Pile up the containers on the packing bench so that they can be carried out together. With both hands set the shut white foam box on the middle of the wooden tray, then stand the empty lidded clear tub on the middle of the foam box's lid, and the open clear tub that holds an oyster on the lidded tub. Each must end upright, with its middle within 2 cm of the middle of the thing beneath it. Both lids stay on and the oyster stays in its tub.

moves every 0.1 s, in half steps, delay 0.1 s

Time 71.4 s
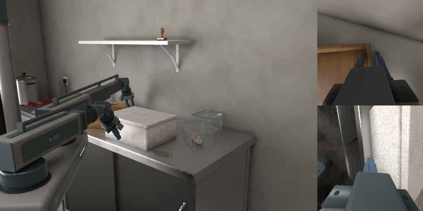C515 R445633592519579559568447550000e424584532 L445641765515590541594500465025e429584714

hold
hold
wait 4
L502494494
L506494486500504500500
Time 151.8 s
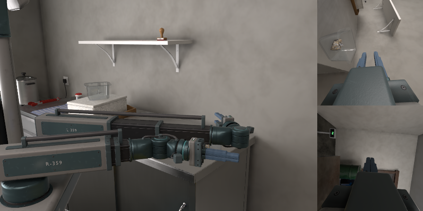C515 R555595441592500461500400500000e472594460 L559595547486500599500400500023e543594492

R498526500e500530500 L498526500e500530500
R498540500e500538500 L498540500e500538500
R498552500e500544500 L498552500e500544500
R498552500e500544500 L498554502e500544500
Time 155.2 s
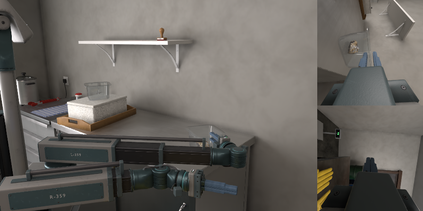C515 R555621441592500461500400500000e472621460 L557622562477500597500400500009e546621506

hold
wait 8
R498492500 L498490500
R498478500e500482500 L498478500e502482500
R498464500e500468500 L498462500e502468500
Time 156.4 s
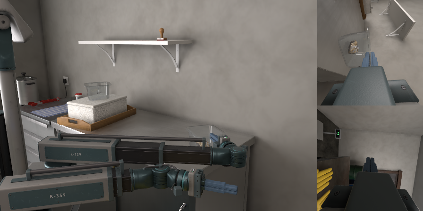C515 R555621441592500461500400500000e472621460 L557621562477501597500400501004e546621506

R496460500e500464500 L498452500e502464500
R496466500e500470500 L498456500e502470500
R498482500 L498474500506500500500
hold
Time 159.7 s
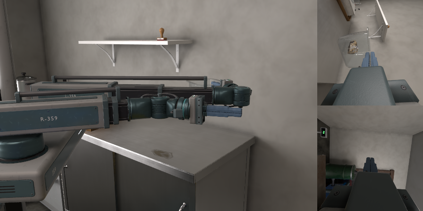C515 R555559441592498461498400500000e472560460 L557559562477499597500400499004e546560506

R496458500e500458500 L498454500e502458500
R496468500e500466500 L498464500e502466500
R498480500e502480500 L496474500e502480500
R498490500e502492500 Le502492500
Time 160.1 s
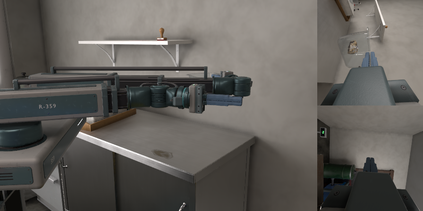C515 R555551441592500461500400500000e472552460 L557552562477501597500400501004e546552506

Re502498500
hold
hold
L492490506504498500500
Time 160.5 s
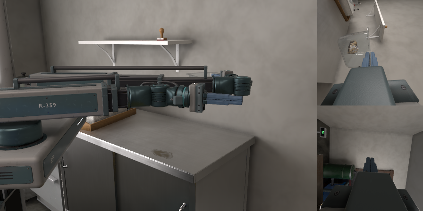C515 R555551441592500461500400500000e472551460 L557552562477501597500400501004e546551506

L486490514
L475490529504496500500
L463490543504494500500
L450490556504490502500
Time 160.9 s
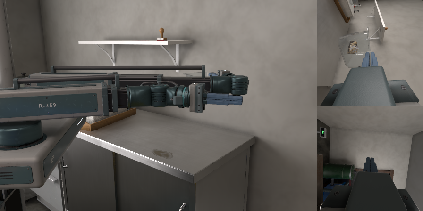C515 R555551441592500461500400500000e472551460 L554552567474501597499400500004e545551509

L440490568504488502500
L431492576504486500500
L427492578504484500500
L425492578504484500500
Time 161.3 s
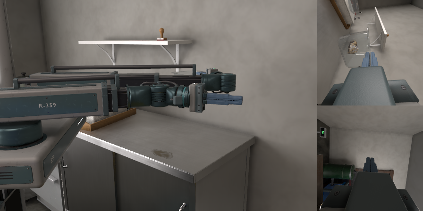C515 R555551441592500461500400500000e472551460 L541552582465501594499400500004e538551523

L427490578504484502500
L425490578504484502500
L425492576504484500500
L424492574504484500500
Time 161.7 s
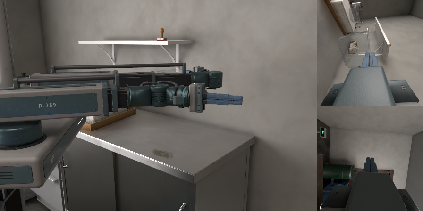C515 R555551441592500461500400500000e472551460 L525552600454500589499400500004e529551540

L424492574502482502500
L424492572502482502500
L422492571504482502500
L422490571504482502500
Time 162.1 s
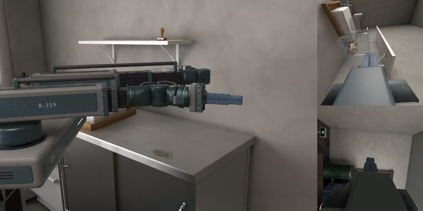C515 R555551441592500461500400500000e472551460 L509552617442501582499400500004e521551558

L424490572504482502500
L426492572502482502500
L424492570502482502500
L422492571502480502500
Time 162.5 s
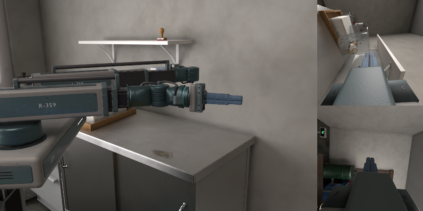C515 R555551441592500461500400500000e472551460 L493552634431501572499400500004e513551576

L424490572504480502500
L426490572504482502500
L426492570502484502500
L426492572502482502500
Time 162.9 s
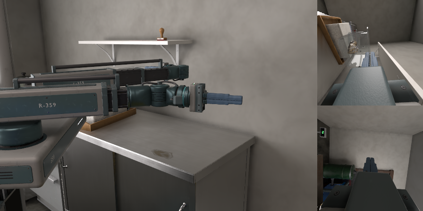C515 R555551441592500461500400500000e472551460 L477552650421500562499400499004e505551596

L426490572502482502500
L426490572502484502500
L426490572502484502500
L428490572502484502500
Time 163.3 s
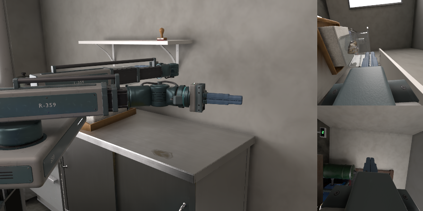C515 R555551441592500461500400500000e472551460 L461552667414501551499400499004e496551616

L430492572502486502500
L428492572502488502500
L426490572502488502500
L426490572502488502500
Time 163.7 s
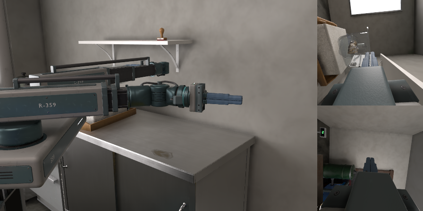C515 R555551441592500461500400500000e472551460 L445552684409501541499400499004e486551637

L428490572500488502500
L428490570500488502500
L428490568502490502500
L432488564502492502500
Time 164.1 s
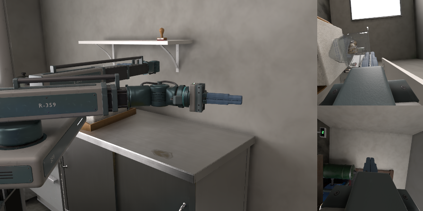C515 R555551441592500461500400500000e472551460 L430552701405501532499400499004e476551657

L436488558500494502500
L446490548500496502500
L455490541500496502500
L463488533502496502500
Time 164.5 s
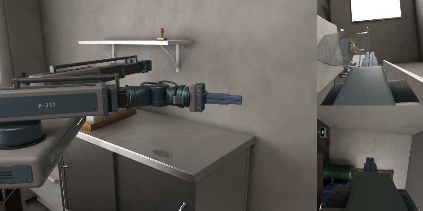C515 R555551441592500461500400500000e472551460 L417552714404501528499400499004e465551672

L471488525
L479488515
L488488506500498504500
L494490500
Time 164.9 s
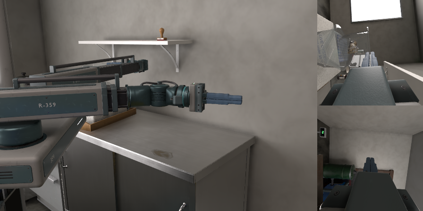C515 R555551441592500461500400500000e472551460 L412552719403501526499400499004e460551679

L496490498500500504500
hold
hold
hold
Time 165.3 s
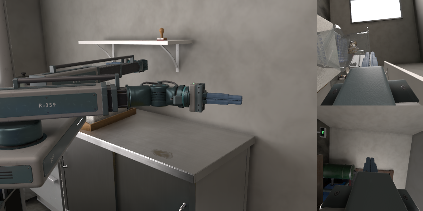C515 R555551441592500461500400500000e472551460 L411552719403501526499400500004e460551680

L500490496500500504500
L500490494
hold
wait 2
R498502496 L498494496
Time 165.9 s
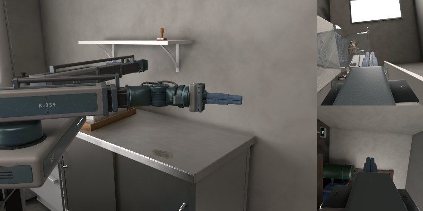C515 R555551441592500461500400500000e472551460 L411552719403501526499400500004e460551680

R498512496e500514500 L498506496e500514500
R498522496e500524500 L498516496e500524500
R498524498e500524500 L498516498e500524500
R498512498 L498504498
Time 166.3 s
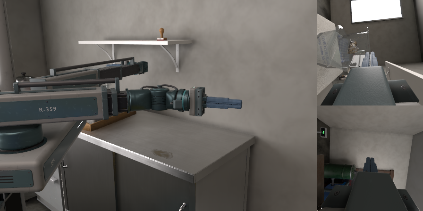C515 R555555441592500461500400500000e472554460 L411556719403501526499400500004e460554680

hold
hold
L498494496500500500519
hold
hold
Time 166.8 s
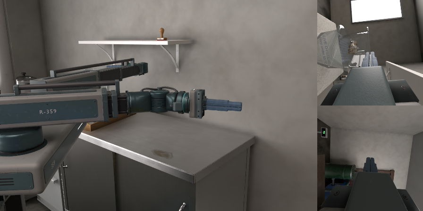C515 R555556441592500461500400500000e472555460 L412556719403501526499400500004e460555680

hold
hold
hold
hold
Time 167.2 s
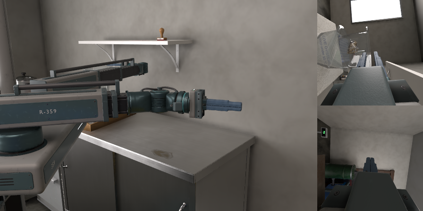C515 R555556441592500461500400500000e472555460 L412556719403500526500400500023e460555679

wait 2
L498496498
hold
L502496496
L504496494
L508496494
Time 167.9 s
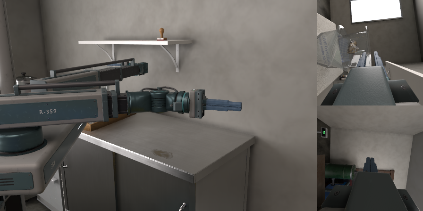C515 R555556441592500461500400500000e472555460 L412556719403500526500400500023e460555680

L508496496
hold
L498496496
hold
